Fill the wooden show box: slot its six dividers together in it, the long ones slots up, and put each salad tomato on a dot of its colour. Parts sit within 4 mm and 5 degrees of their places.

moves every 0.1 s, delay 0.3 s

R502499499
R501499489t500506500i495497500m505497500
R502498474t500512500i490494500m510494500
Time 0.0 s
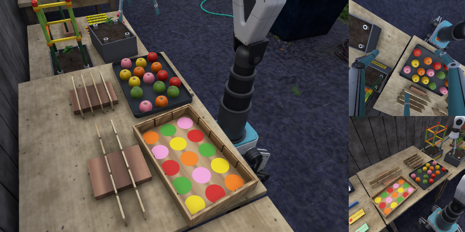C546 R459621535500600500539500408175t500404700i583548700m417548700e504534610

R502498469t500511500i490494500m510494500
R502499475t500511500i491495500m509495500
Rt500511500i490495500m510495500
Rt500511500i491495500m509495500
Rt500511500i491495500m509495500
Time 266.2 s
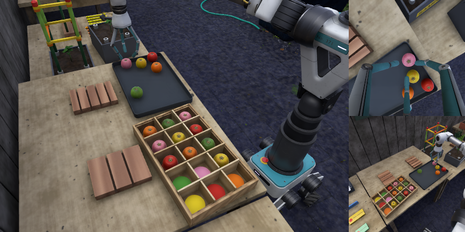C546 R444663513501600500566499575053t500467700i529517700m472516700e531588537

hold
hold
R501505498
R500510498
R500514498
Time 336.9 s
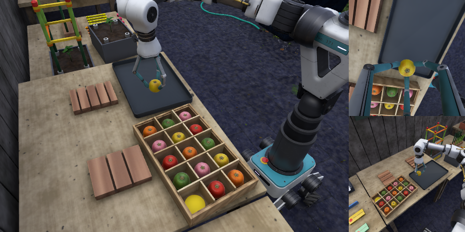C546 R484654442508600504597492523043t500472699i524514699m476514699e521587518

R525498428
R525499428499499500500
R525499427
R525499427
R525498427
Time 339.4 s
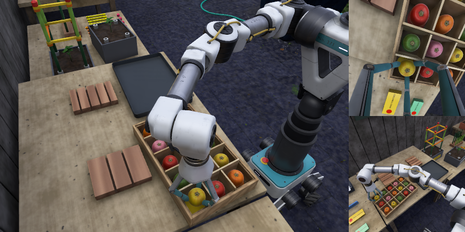C546 R517667336508600504596491525043t500472699i525514699m476514699e535593420

Rt500499500i501501500m499501500
R502498500t500499500i501501500m499501500
R502495500
R502493500t500499500
Rt500499500m499500500
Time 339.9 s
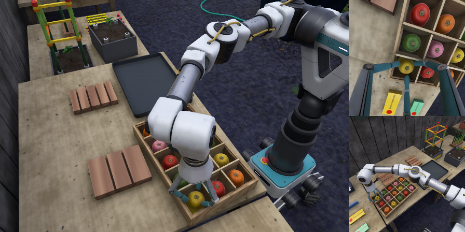C546 R517667336508600504596492525046t500471699i526515700m475515699e535593420

hold
hold
hold
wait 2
R501499501
R501499502
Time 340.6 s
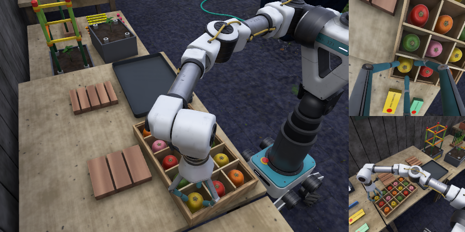C546 R517666336508600504596491525048t500470699i526515700m474515699e535593420

hold
hold
R502499500
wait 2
R502499499500493501500t500504500i496497500m504498500
R501499499500486501500
R501499498500481501500t500504500i496497500m504498500
R501499498501479501500t500504500i496498500m504498500
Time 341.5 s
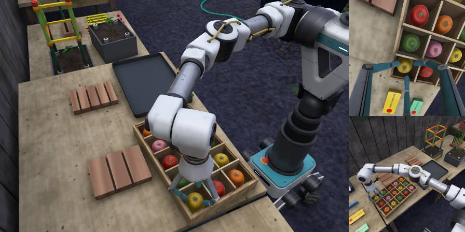C546 R517666337508600504596492525048t500470699i526515700m474515699e535592421

R501500498501478501500t500504500m504498500
R501500497501478501500i495498499m504498499
R501500497500478500500t500507498i490494497m509495497
R501500497500478500500t500501500i498499500m501499500
R501499498500478501500i504502501m497501501
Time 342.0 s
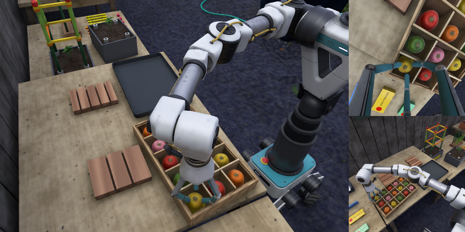C546 R517666336505600506587492549032t500477699i520511699m481512699e537593418

R501499498500478501500m495502502
R502501499500484501500m498501501
R502503500
R502503501
R503501502
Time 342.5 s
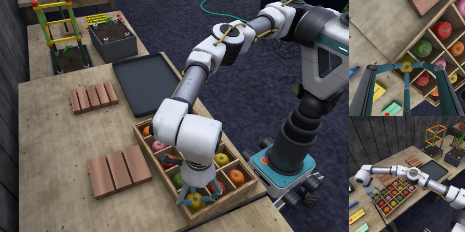C546 R517666335503600508568493573030t500479699i519511699m481511699e539593416

R503500503
R504499503
R503498503t500499501
R502497502
R502494501
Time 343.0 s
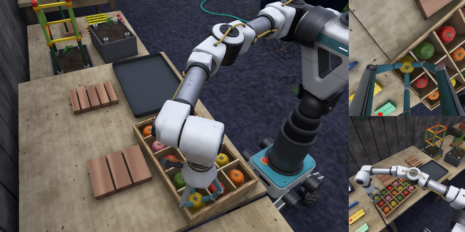C546 R517667335502600508565493576031t500479699i519511699m481511700e538593417

R501493501
R502493500
hold
hold
hold
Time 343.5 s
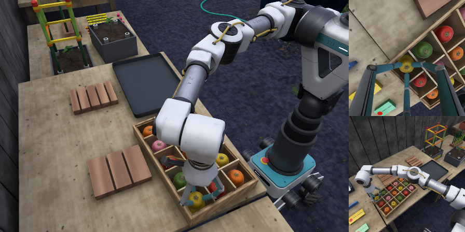C546 R517666336502600508565493576031t500477700i519511699m481511700e537592418

R501492500
R502485501
R503473504
R505464509t500498499i502502500m498501500
R510458522498500501500t500492499i507504500m493504500
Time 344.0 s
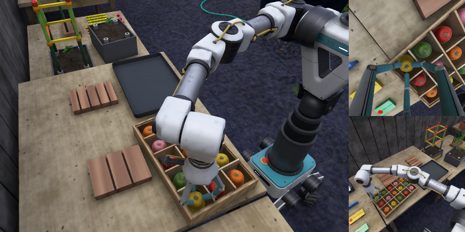C546 R517664336502600508565493576031t500477700i519511699m481511700e537591417

R516456535497500501500t500487500i511507500m489507500
R520455547496500501500t500485500i514508500m486508500
R523456553496500500500t500490500m490506500e470470561
R524458554496500500500
R523460552497500500500
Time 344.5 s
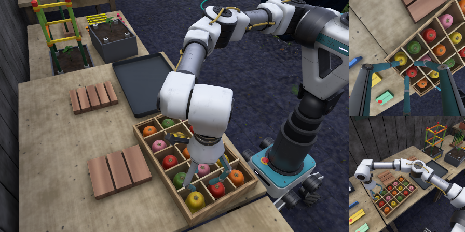C546 R521649344501600505565496576059t500464699i531518699m469518700e530581430

R520465545498500500500
R517471537499500500500
R513479527
R510485519
R506491511
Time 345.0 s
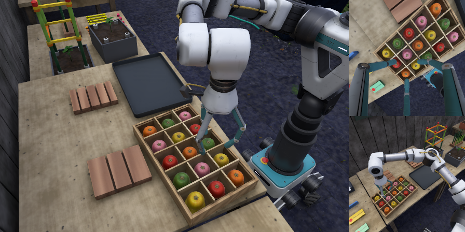C546 R529634363500600500565500576069t500459699i535521699m464521700e522571452

hold
hold
hold
hold
hold
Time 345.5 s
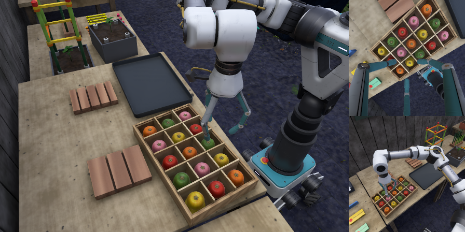C546 R531631368500600500565500576069t500459699i535521699m464521700e522569456

hold
hold
hold
hold
hold
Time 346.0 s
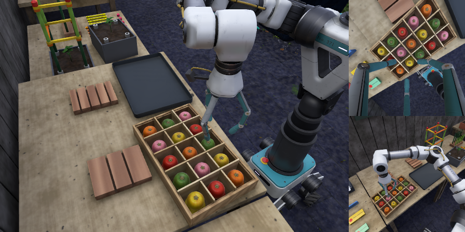C546 R531631368500600500565500576069t500459699i535521699m464521700e522569456

hold
hold
hold
hold
hold
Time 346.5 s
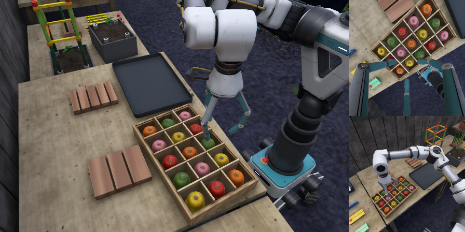C546 R531631368500600500565500576069t500459699i535521699m464521700e522569456

done
